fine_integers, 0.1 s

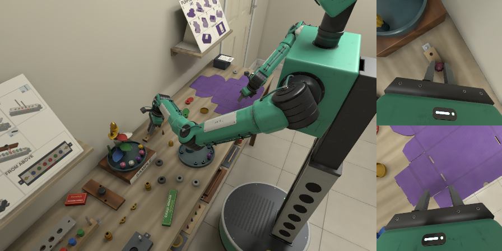R 383 -355 81, 38 -18 -91, -43 -90 0, 50. L 748 154 44, 28 32 -91, 74 -67 -1, 23. Base. Camera 73 889 975, 37 -64 -67, -87 -50 0
38326,-35546,8061,29027,-6473,6457,4992,74766,15397,4419,-26545,-11733,-5870,2258,0,0,0

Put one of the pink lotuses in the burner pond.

38352,-35560,8041,29031,-6482,6478,4992,74815,15406,4712,-26557,-11739,-5877,1997,1,9,1
